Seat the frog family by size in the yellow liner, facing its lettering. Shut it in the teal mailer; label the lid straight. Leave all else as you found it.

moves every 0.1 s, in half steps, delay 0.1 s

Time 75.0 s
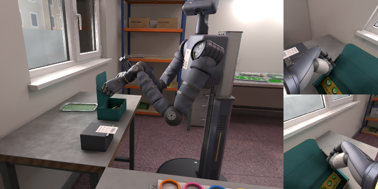C517 R454576537432569476466500594000t518541623i517554624m506545563r490543556l478542551e536589577 L447576494442570543560500580000t518460623i517447624m507455562r490457556l478458551e538589447

R502504490 L506504512502504500500
Rt500522490
Lt499478490
hold
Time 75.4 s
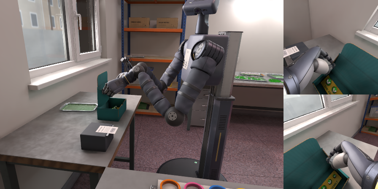C517 R454576536431568476467500594000t518540623i517554624m506545563r490543556l478542551e536589577 L448576494442569543559501580000t519460623i517446624m507455562r490457556l478458551e539590448

hold
R508508492498496502500 L510510508502504502500
R518516490498496504500 L520516508504504504500
R524522490498494504500 L526522506506504504500
R524524490496496506500 L526524506506504504500e534510480
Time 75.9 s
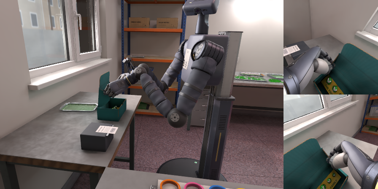C517 R457578536429566475467500594000t518540623i517554624m506545563r490543556l478542551e538590577 L451578494440567544559501581000t518460623i517446624m507455562r490457556l478458551e542591447

R526530490496496506500 L528530506506506504500e540510476
R528538490496496506500e534516522 L530538506506506504500
R530550490496496508500e542516528 L532550504508504506500t499477489
R528558490494496510500t499523489i504478489e548518528 L530558504508504508500
